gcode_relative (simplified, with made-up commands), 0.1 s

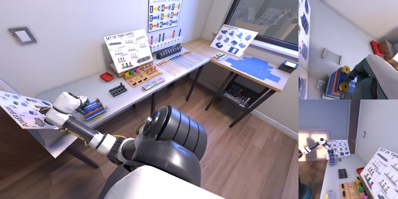R 533 -303 102, 0 -4 -100, 71 -70 3, 8, tips 14 30 125, 15 63 126, 7 45 69, -10 42 62, -21 41 56. Base. Head -69 47. Camera 37 -78 647, 22 -63 -74, -93 -36 3

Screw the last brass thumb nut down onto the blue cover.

G91 G1 X0.0 Y0.0 Z0.0 A0.0 B0.0 C0.0 S13.9
M100 (thumb) -0.8 -1.3 0.1
M100 (index) 0.2 1.2 0.1
